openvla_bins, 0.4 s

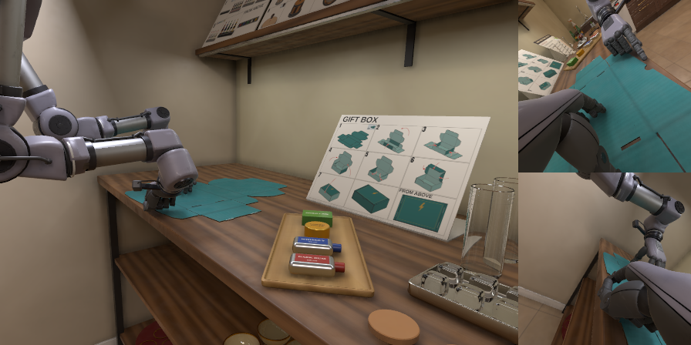R -281 121 871, -24 89 38, -40 -45 80, 0, tips 33 78 94, 26 109 123, 5 40 64, -11 37 59, -27 36 55. L -294 53 1106, 1 98 20, -74 -13 66, 96, tips 15 12 123, 26 -107 124, 5 -110 123, -16 -106 122, -40 -102 103. Base. Camera 266, 1 -98 -18

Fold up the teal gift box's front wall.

140 124 136 129 131 120 0 128 128 128 128 129 126 128 128 128 128 128 128 128 128 128 128 128 128 128 128 128 239 128 128 128 128 128 128 128 131 129 128 128 128 128 128 128 128 128 128
